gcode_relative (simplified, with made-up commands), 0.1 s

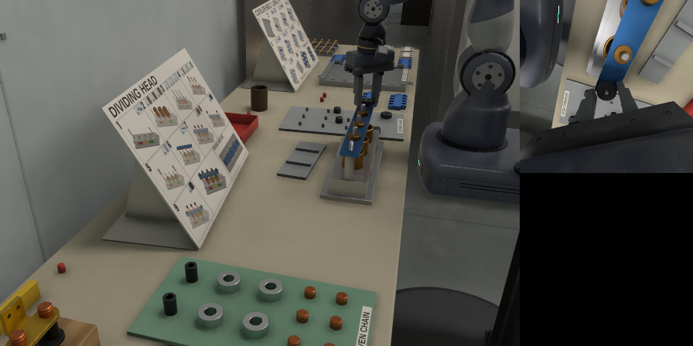R 320 7 131, 0 0 -100, 79 62 0, 38. Base. Camera 229 1251 551, 25 -85 -46, -96 -28 -1

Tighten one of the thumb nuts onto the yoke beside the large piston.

G91 G1 X0.6 Y0.6 Z0.1 A0.2 B0.3 C11.9 S37.9
